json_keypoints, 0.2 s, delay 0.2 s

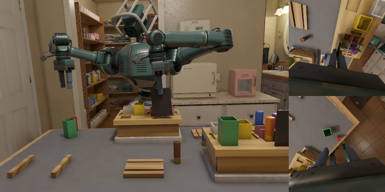R 476 -151 245, 0 0 -100, -23 -97 0, 54. L 398 296 223, -4 5 -100, -91 -42 1, 5. Base. Camera 1169 648 365, -86 -48 -18, -48 88 -4
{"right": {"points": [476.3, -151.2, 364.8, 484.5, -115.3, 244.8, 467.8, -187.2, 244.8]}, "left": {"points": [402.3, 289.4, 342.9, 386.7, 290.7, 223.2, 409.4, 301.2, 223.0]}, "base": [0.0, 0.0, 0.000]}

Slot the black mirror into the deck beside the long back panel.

{"right": {"points": [476.3, -150.9, 364.9, 484.4, -115.2, 244.9, 467.8, -187.1, 245.0]}, "left": {"points": [401.3, 290.4, 332.5, 387.8, 292.7, 212.9, 406.1, 301.1, 212.6]}, "base": [0.0, 0.0, 0.001]}
